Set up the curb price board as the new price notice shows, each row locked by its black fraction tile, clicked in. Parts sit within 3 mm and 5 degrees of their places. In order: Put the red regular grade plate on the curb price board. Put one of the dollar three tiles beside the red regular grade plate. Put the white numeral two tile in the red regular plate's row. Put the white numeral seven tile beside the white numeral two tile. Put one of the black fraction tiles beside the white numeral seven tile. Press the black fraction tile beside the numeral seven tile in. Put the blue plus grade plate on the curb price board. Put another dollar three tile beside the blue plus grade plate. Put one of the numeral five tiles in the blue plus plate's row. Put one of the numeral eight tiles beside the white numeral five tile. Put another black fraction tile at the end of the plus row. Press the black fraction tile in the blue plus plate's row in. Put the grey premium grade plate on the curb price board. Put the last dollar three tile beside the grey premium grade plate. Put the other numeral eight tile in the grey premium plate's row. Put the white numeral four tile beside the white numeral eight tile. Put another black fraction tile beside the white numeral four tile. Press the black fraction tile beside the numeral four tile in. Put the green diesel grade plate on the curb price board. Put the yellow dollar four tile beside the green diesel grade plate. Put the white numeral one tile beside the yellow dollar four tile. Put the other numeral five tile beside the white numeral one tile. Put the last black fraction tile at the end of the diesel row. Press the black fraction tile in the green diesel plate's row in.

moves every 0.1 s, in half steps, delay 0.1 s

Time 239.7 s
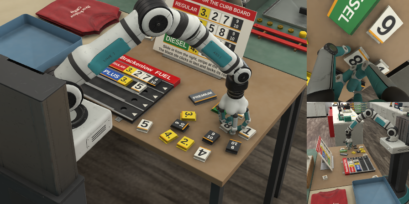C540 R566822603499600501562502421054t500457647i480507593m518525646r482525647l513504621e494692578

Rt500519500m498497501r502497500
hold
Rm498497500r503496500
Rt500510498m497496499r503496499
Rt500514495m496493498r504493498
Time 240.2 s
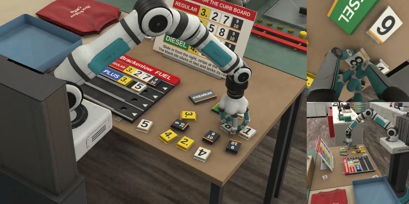C540 R566821603499600501562502421043t500471649i480507593m517525648r484524648l513504621e494692578

Rt500519492m495490497r504490497
Rt500522488m494487495r505487495
Rt500524487m493485494r505485494
Rt500525486m493482492r505482492
R498500499
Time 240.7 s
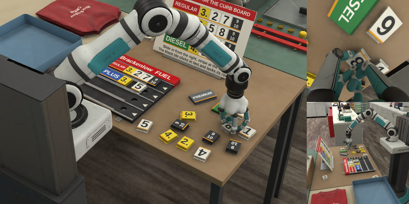C540 R566821603499600501562502421042t500473648i480507593m516525648r484524648l513504621e494692578

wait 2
R498480499
R498460499
R495444502501494498500
R487444504500486500500
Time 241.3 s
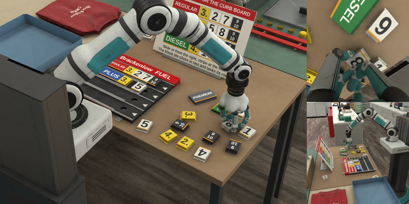C540 R566817603499600501562502421042t500473648i480507593m516525648r484525648l513504621e492690578

R475458514500468500500
R461478523501448498500
R451488529501436498500
R446488531501430498500
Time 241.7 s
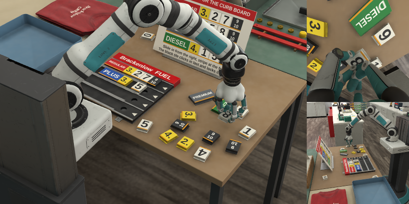C540 R560809607500600501582501443042t500473648i480507593m516525648r484525648l513504621e485682579

R445488532501426498500
R445490532501426498500
R446492531501428498500
R446492531501428498500
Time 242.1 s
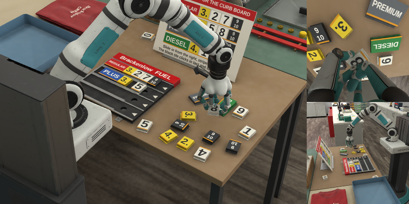C540 R548807614501600502600500495042t500473648i480507593m516525648r484525648l513504621e478676581

R445492532501426498500
R445494532501426498500
R446496531502428496500
R446496531502428496500
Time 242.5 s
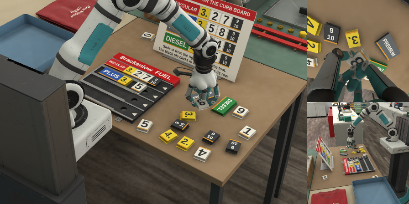C540 R538806621501600503590498543042t500473648i480507593m516525648r484525648l513504621e473673583

R446498531499426497500
R448498531499426497500
R446500531501428498500
R446502531501428498500
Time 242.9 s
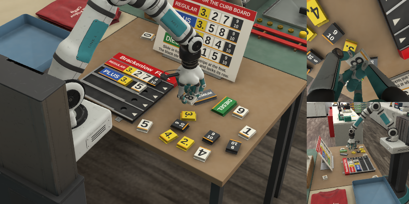C540 R525806629502600504548496588042t500473648i480507593m516525648r484525648l513504621e465670586

R448502531500428496500
R446504531500426496500
R446504531500426496500
R448506531500428496500
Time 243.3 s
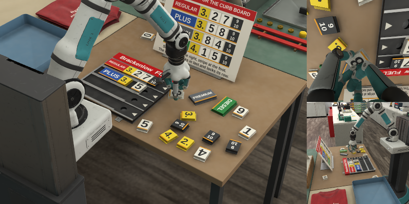C540 R513807636503600505495496600042t500473648i480507593m516525648r484525648l513504621e460668588

R449506530498428495500
R447508529497428496500
R450510528499430497500
R455512526500438496500
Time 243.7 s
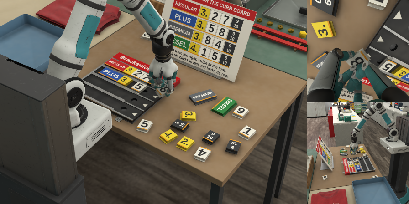C540 R502809643504600505443498582042t500473648i480507593m516525648r484525648l513504621e456668592

R465514520499452497500
R476514512501468498500
R488512505500484500500
R496506500
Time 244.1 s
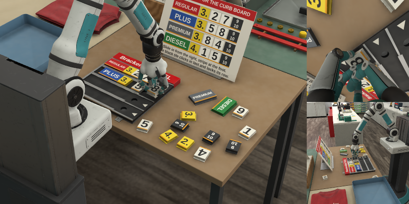C540 R495812647504600506420500560042t500473648i480507593m516525648r484525648l513504621e455669595

R501502498
hold
hold
hold
